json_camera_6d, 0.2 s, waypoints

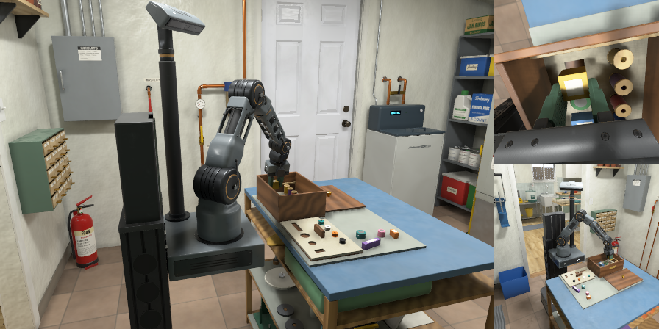R 123 79 1471, -7 87 50, 96 -8 26, 33. Base. Camera 561, -1 -96 -26
{"arm": {"position": [0.123, 0.079, 1.471], "rotation": [-0.263, -0.494, 0.829, 0.963, -0.075, 0.260], "gripper": 0.033}, "base": [0.000, 0.000, 0.000]}

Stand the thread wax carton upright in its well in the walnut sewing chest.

{"arm": {"position": [0.121, 0.103, 1.479], "rotation": [-0.263, -0.497, 0.827, 0.963, -0.076, 0.260], "gripper": 0.000}, "base": [0.000, 0.000, 0.000]}
